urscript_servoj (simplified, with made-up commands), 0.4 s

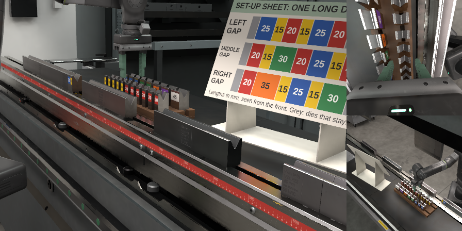R joints 43 25 69 0 86 72, 378 -387 113, 0 0 -100, -90 43 0, 55. Torso joints 349. Base. Camera -744 -1184 339, 84 48 -25, 50 -86 3
servoj([0.7526, 0.4450, 1.2015, 0.0047, 1.4932, 1.2619])
rq_move(128)
set_torso([0.349])
set_base([0.000, 0.000, 0.0000])

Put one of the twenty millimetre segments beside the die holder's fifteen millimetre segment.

servoj([0.7512, 0.4449, 1.2204, 0.0041, 1.4740, 1.2631])
